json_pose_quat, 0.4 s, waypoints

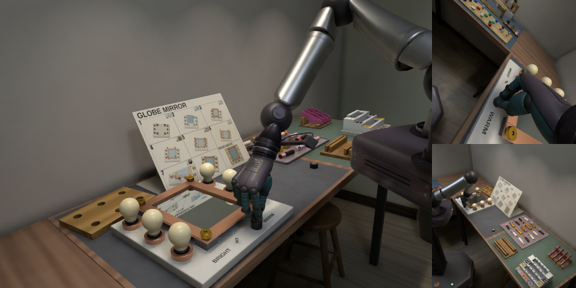R 192 361 54, 1 0 -100, -59 81 0, 0, tips 15 41 124, 23 48 125, 5 47 123, -10 41 61, -21 39 56. Base. Camera -401 588 436, 93 -22 -31, -25 -97 -6
{"arm": {"position": [0.192, 0.361, 0.054], "rotation": [0.002, -0.310, 0.951, -0.001], "gripper": 0.000, "thumb": [0.015, 0.041, 0.124], "index": [0.023, 0.048, 0.125], "middle": [0.005, 0.047, 0.123], "ring": [-0.010, 0.041, 0.061], "little": [-0.021, 0.039, 0.056]}, "base": [0.000, 0.000, 0.000]}

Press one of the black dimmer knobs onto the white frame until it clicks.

{"arm": {"position": [0.192, 0.361, 0.053], "rotation": [0.001, -0.310, 0.951, 0.002], "thumb": [0.016, 0.045, 0.121], "index": [0.024, 0.057, 0.126], "middle": [0.006, 0.055, 0.124], "ring": [-0.010, 0.040, 0.061], "little": [-0.021, 0.039, 0.055]}}
